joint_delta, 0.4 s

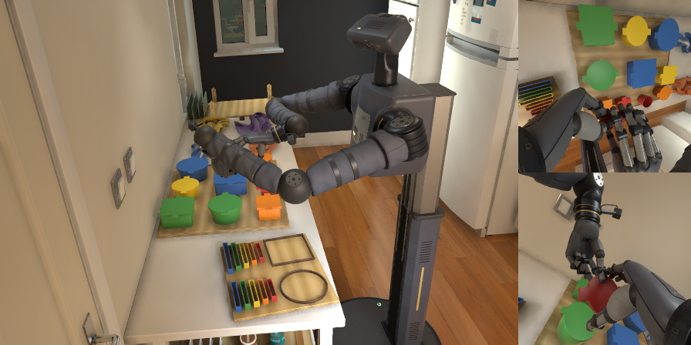R joints 70 34 -83 135 5 -104 89, 503 -80 254, 52 0 -85, 85 -8 52, 95, tips 16 -8 124, 21 101 125, 4 102 125, -13 102 122, -28 101 104. L joints 72 10 -55 64 96 -97 79, 525 -63 265, -73 -60 -32, -45 7 89, 0, tips 15 -39 124, 24 -51 125, 7 -50 125, -10 -42 56, -22 -42 51. Torso joints 781. Base. Camera 563 1279 894, -7 -89 -45, -99 11 -5

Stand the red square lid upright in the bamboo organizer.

R504535554557589478478488t500514503i500493502m500497501r501496500l500497502 L501500494477490498470500t506460476i493521489m497520487r500500501l500500500 B500500500
